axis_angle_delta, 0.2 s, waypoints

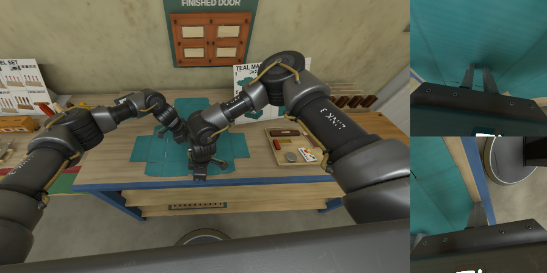R 389 -7 13, -4 8 -100, -99 13 5, 0. L 571 19 18, -1 -43 -90, 100 -5 1, 20. Base. Camera 120 -6 620, 62 -6 -78, -9 -100 0

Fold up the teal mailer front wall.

right position: 0.8 -0.2 0.1; rotation: 0.97 -0.20 -0.11 9.9; gripper: 0.0
left position: -0.1 0.0 -1.4; rotation: 0.73 0.65 -0.19 0.9; gripper: 2.0
base: 0.0 0.0 0.0
